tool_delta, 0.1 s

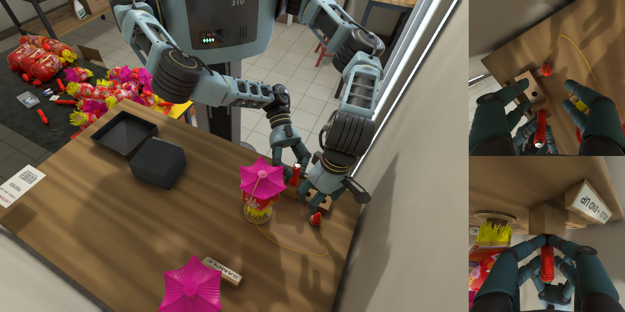R 155 592 414, 20 45 -87, 98 0 22, 1, tips 19 -8 131, 19 9 130, -19 15 131, -19 -14 130. L 197 560 321, 0 100 0, -84 0 -54, 52, tips 19 34 131, 19 -34 131, -19 -34 131, -19 34 131. Base. Camera 1465, -1 78 63, 100 1 0

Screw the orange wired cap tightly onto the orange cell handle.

R500500502500499500499t500532477i500456458m500454461r500542467 L500500512500496500491t500495500i500505500m500505500r500495500 B500500500
